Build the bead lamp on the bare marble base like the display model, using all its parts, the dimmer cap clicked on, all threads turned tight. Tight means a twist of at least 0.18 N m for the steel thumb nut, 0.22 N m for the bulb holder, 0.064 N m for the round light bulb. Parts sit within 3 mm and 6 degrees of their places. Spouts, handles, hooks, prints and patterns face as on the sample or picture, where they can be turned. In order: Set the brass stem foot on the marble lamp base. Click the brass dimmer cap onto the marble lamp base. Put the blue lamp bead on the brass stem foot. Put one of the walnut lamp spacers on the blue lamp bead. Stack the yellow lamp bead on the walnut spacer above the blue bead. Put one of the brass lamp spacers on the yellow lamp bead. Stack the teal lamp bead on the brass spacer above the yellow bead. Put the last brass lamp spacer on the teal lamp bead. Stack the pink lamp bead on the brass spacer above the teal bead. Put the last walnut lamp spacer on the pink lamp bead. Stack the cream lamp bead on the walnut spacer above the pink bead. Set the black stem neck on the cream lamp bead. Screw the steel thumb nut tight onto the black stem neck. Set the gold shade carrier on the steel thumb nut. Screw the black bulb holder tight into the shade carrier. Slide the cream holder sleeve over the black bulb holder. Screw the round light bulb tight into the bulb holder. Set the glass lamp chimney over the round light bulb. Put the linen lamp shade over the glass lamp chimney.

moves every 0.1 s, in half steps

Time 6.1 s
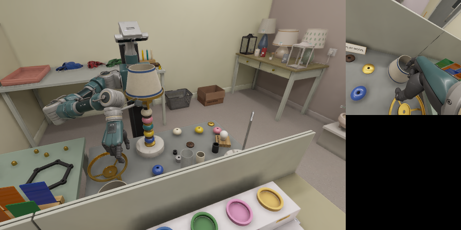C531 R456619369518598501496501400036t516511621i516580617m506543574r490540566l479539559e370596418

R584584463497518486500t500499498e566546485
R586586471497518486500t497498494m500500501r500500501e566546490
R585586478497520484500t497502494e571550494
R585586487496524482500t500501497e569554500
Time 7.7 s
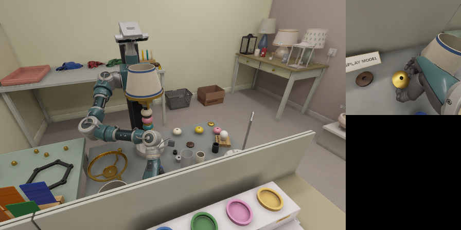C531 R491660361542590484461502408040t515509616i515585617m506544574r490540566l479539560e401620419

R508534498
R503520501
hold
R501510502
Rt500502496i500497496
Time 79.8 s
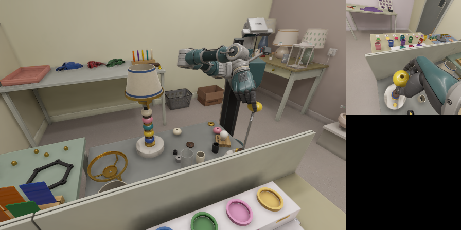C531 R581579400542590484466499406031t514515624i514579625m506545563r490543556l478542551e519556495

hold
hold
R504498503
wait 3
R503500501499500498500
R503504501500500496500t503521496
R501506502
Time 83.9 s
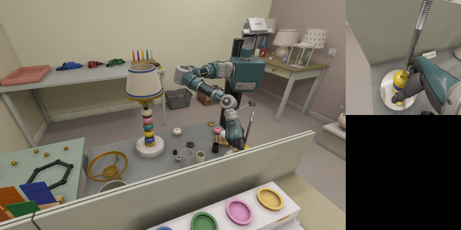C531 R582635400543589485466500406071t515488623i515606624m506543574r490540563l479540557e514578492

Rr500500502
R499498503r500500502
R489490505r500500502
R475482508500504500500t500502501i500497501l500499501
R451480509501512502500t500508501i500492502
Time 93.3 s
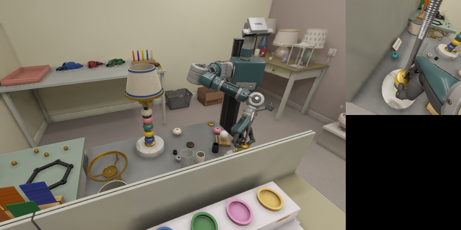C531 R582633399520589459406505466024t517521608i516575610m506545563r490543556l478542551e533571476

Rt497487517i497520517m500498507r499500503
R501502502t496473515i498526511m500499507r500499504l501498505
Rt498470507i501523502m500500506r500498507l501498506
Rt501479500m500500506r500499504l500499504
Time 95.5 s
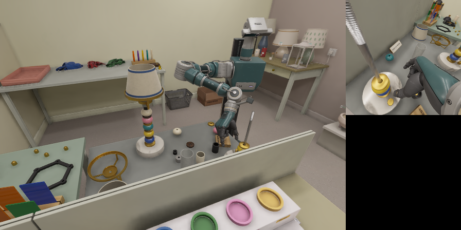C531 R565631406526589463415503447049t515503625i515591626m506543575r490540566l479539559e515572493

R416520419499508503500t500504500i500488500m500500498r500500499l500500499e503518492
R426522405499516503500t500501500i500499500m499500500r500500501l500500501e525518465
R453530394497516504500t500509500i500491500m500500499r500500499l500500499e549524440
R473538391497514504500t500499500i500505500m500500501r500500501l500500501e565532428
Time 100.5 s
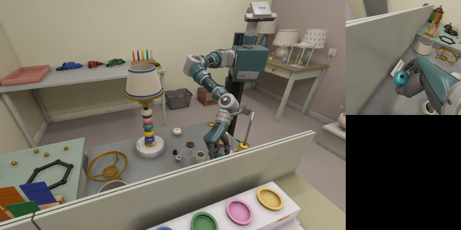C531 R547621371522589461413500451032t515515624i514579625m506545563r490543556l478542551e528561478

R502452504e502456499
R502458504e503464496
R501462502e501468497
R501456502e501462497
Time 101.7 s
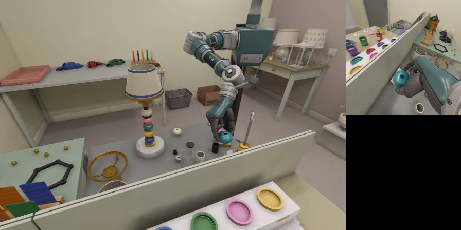C531 R546593371522589461413500451032t515515624i514579625m506545563r490543556l478542551e528533478

R502466504e505462496
R502476504e505472496
R503484501
hold
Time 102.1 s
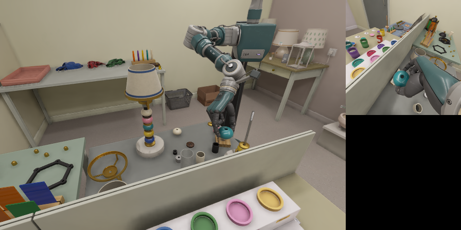C531 R546589371522589461413500451032t515515624i514579625m506545563r490543556l478542551e528526478

hold
hold
R515490513
R530484525
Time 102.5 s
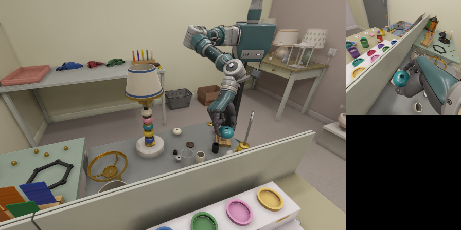C531 R547589371522589461413500451032t515515624i514579625m506545563r490543556l478542551e528526478

R549474541
R561466552
R577458562
R585454570502498499500e497466508
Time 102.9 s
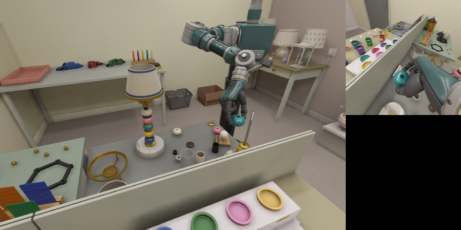C531 R561581383522589460413500451032t515515624i514579625m506545563r490543556l478542551e526522481

R590452574e504466503
R587458573e507468501
R577474567500498500500
R565492555
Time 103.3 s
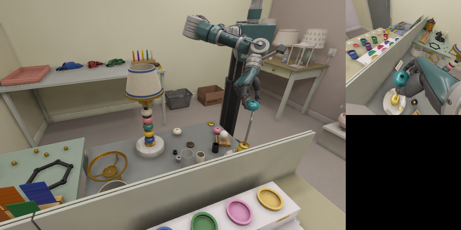C531 R578575397523589461413500450032t515515624i514579625m506545563r490543556l478542551e527516481

R543510537
R523522520
R509518509
hold
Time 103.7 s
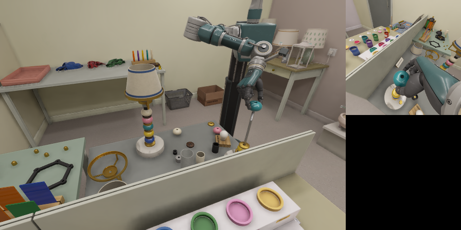C531 R582578400523589461413500450032t515515624i514579625m506545563r490543556l478542551e528517480

R504498503
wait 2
R503500501
R504504500502500499500
R504506500
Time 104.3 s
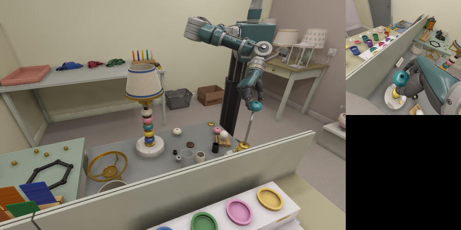C531 R582579400523589462413501450032t515515624i514579625m506545563r490543556l478542551e528517479

R503506501
R501508502
R501508502
Rt500521496i503478496
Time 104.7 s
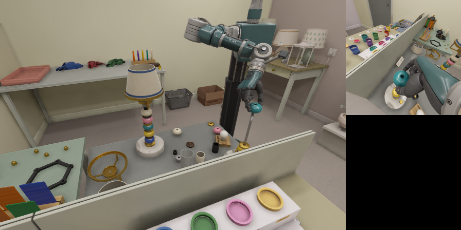C531 R582580400523589462413501450032t515515624i514579625m506545563r490543556l478542551e528518479

hold
hold
R502520504e503506496
R502544504e504516494
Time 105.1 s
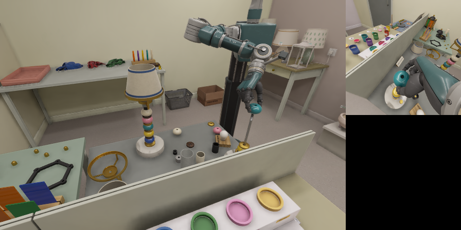C531 R582582400523589462413501450032t513515624i516579626m506545563r490543556l478542551e529519479

R502574504t503521496e509538487
R504594503e507548488
R502614504e513558485
R502618504e516566483
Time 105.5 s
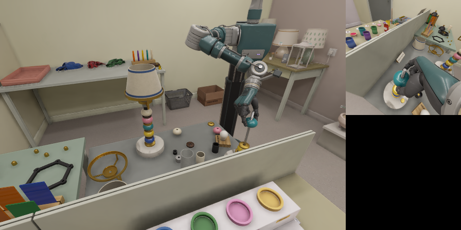C531 R582601400523590462413501450032t514515624i516579626m506545563r490543556l478542551e531528476

R502608504e516562488
R504592503
R504568503e508554498
R502542504t503520497e502548504
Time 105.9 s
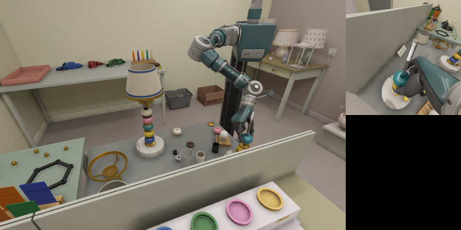C531 R582621400523590462413501450032t514516624i516580626m506545563r490543556l478542551e534540474

R501518502e496530506
Re497512504
R503498501
hold
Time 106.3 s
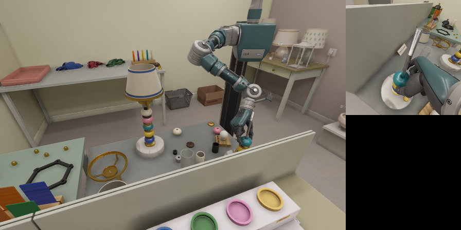C531 R582624400523590462413501450032t514515624i516579626m506545563r490543556l478542551e534544475

Rt503521497i501480497
Rt503516498i501485499m500500501
Rt502502502i500501502m500499503r500499502
Rt501487501i500517500m500499506r500497503l501499502
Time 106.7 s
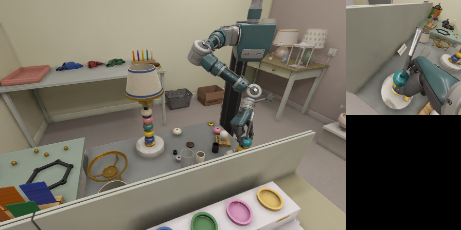C531 R582624400523590462413501450033t515515626i515582627m506545564r490543556l478542551e534544475

Rt500474499i500523498m500498508r500498506l501498505
Ri500519497m500499508l500499505
R501500502t499484497i500511497r500499503l500499504
Rt499494498m500500503r500500502
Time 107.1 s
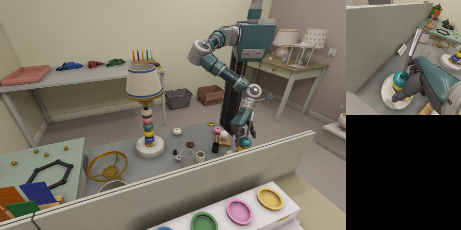C531 R582624400523590462413501450068t515490624i515604624m506543573r490541562l478540556e534544475

Rt500497499r500500502l500500502
Rr500500502l500500502
Rr500500502
Rr500500502
Rr500500502l501500501
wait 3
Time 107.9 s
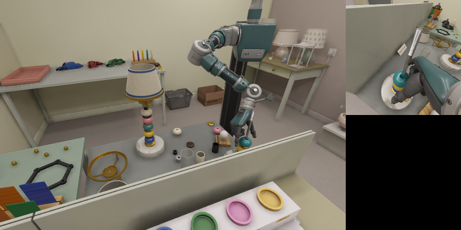C531 R582624400523590462413501450071t515488623i515605623m506543574r490541566l479540559e534544475

R495488518500498500500
R487478537500496500500t500507501i500491502
R476482565501486502500t500513501i500485502e447480537
R472500587501474502500t500515500i500483496e434482552
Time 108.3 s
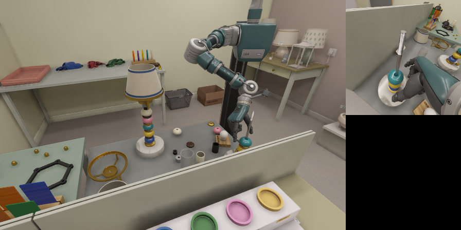C531 R579621407524590463416501446061t515494624i515597625m506543574r490541566l479540559e527541479

R473528604501462502500t500513495i500487492e420514577
R479550615501452502500t500512488i500492489
R476554623502452504500t500505493
R473546627504458503500t499503494i500497493e431522605
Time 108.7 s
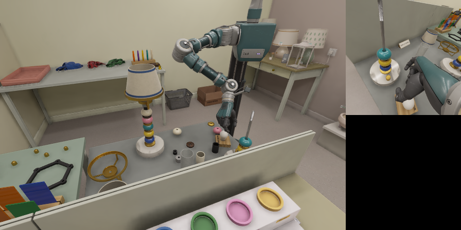C531 R574629430532591473436500423037t516510615i515582615m506543574r490541566l479540559e512545496

R471540628503466501500t499502497i500498498
R470540629501472502500t500507497i501495499m500500499r500500499l500500499
R470542629501474502500t500502499i500499500m500501500r500499500l500499500e459512611
R469546627501476502500t501504500i501496498m500500499r500500499l500500499
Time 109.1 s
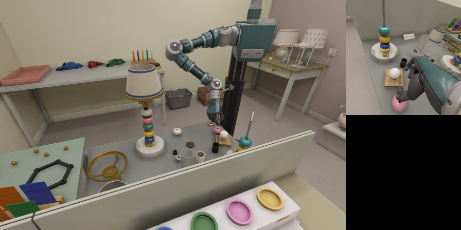C531 R567638457536591481454500411031t515515613i516578612m506543573r490540565l479539559e501548518

R469548627500476500500t500498498i500502499m500500501r500500501l500500501
R473550622500478500500t500501499i500499500r499500500
R478556609501480502500t500498497i499503500r500500501
R487556591501482502500t500499499
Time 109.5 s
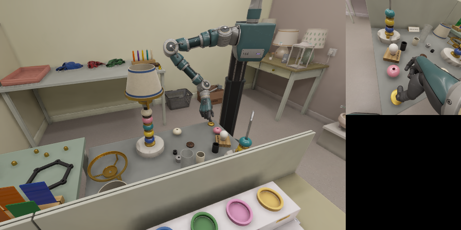C531 R562647480537592487467500406031t515514611i516579611m506543574r490540566l479539559e497548535

R496550560500488500500e502520521
R505540533500494500500t500499500
R506522513
R504506503
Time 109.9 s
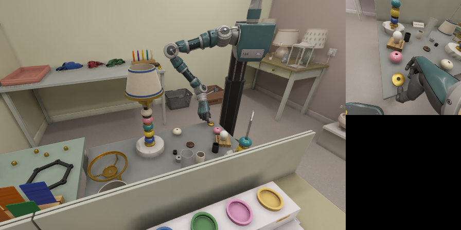C531 R561657491538592490474500403034t515513610i515580611m506543574r490540566l479539560e497553537

hold
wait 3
R501500497
hold
hold
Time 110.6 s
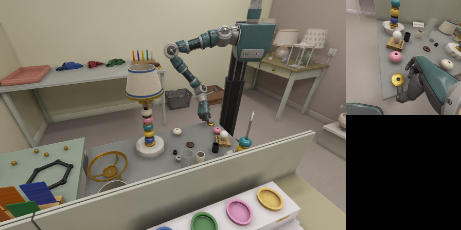C531 R561657490538592490474500403034t515513610i515580611m506543574r490540566l479539560e497553537

hold
R513512500
R523528497500498500500
R522538496
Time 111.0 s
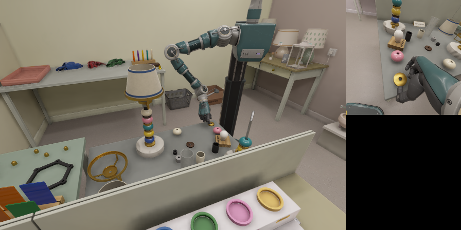C531 R562659490538592490474500403034t515513610i515581611m506543574r490540566l479539560e499556534

R512536497t501503497i501497497
R504526500t501505496i501495496
R502514504i501496497
Rt500504498i501496499
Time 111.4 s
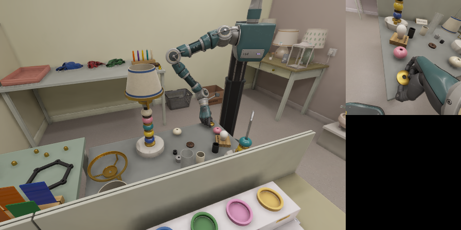C531 R564666490538592490475500403028t517517607i516577607m506543574r490540566l479539560e500560532

R500502500t500505500i500500501
Rt500505499i501495499m500500499r500500499l500500499
Rt500511498i501489497m500500497r500500497l500500497
Rt501516496i502484494l501500497
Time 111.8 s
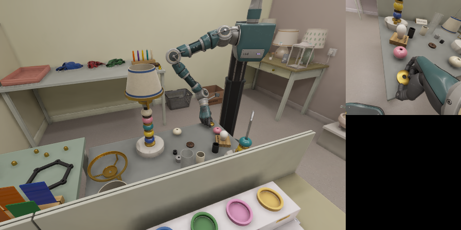C531 R564666490538592490475500403025t517519606i517575607m506543573r490540565l479539559e500560532

Ri502485495m500500497r500500497
Rt501516496i503485495m500500497r500500497l501501498
Rm500500497l500500498
R502496499m500500497r500500497l500500498
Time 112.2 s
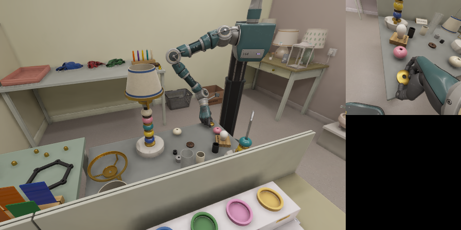C531 R564666490538592491475500403024t517520606i517575607m506544569r490540561l479540556e500560532

R503478496m500500497r500500497l500500498
R502456490
R503430474m500500497r500501497l500501498
R502410454
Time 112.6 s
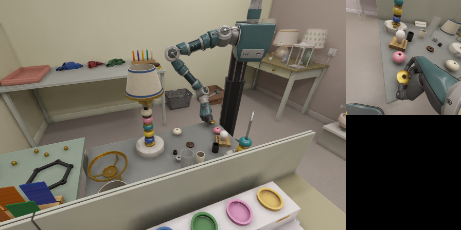C531 R564658487538592490475500403024t517520607i517575607m506544566r491540559l479540553e498555534

R502398432
R504394418m500501498r499501499l500501498e489448510
R504394409e493454499
R505396406
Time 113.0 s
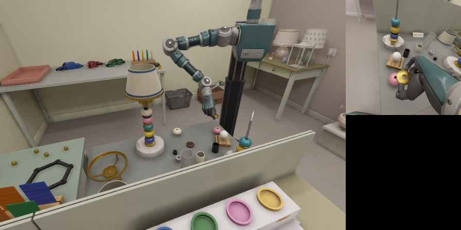C531 R564637471538592490475500403024t517520607i517575607m506544564r490542557l478541551e496545536

R507398405m500501499r500501499
R509400404
R511400403
R512402403
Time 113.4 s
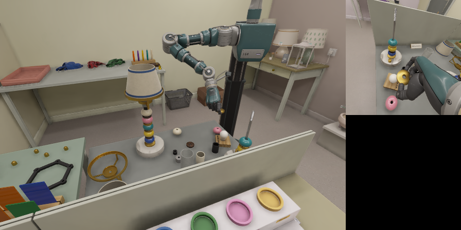C531 R565616451538592490475500403025t516520607i517575607m506545563r490542556l478542551e496540530

R517404403e512470438
R522408400e518464427
R529412396
R536418396
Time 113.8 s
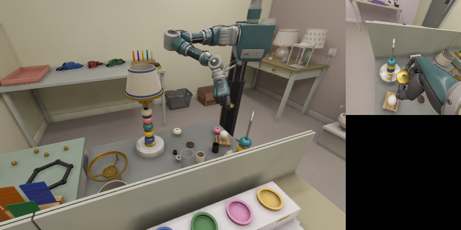C531 R570596430538592490475500403025t516520607i517575607m506545563r490542556l478542551e500533515

R542424395
R547432397
R549452405e553476416
R544474418e552482428
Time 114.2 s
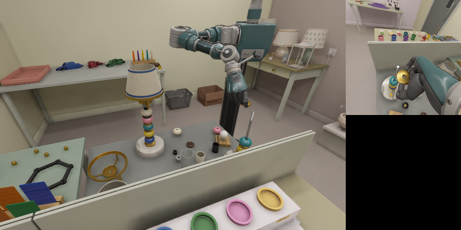C531 R579583408538592490475500403025t516520607i517575607m506545563r490542556l478542551e510527497

R533502444
R519520471t502516495i501484495r500501500
R507518492
hold
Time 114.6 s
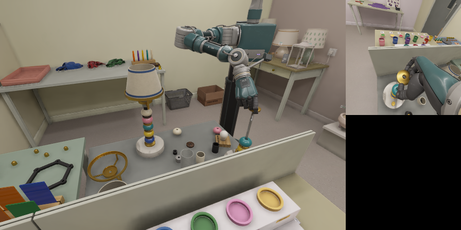C531 R583585399538592490475500403025t517520607i516575608m506545563r490543556l478542551e516528490

hold
R503498501498500501500
R503500501
hold
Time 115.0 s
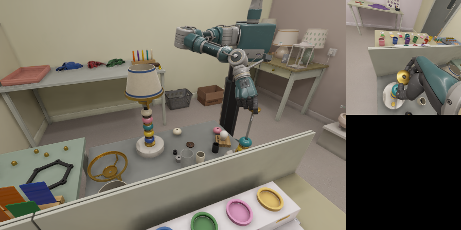C531 R583585399538592489475499403025t517520607i516575608m506545563r490543556l478542551e516528490

hold
R502502504
R502506504501502497500
R502508504
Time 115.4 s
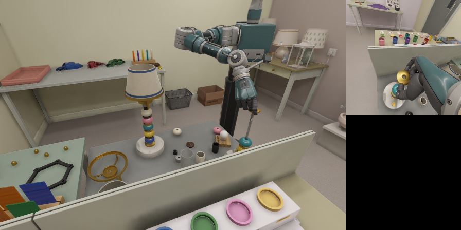C531 R583586399539591489474500403025t517520607i516575608m506545563r490543556l478542551e515528490

R501508502
R501508502
R501506502
R504504503
